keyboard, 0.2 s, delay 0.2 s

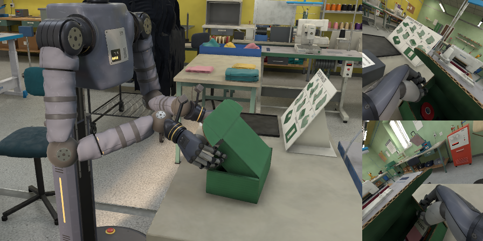R 131 462 977, 90 43 4, 4 0 -100, 8, tips 16 34 124, 21 57 127, 4 56 125, -13 53 120, -27 51 109. L 211 463 1182, 65 43 -63, -70 0 -72, 0, tips 15 -40 124, 22 -57 126, 4 -53 125, -12 -49 122, -27 -50 109. Base. Camera 591, 1 34 94, 100 -2 0

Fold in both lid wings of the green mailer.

R> s1 z8 thumb 0 3 0 index 0 2 -2 little 0 3 0 L> x1 index 0 2 -2
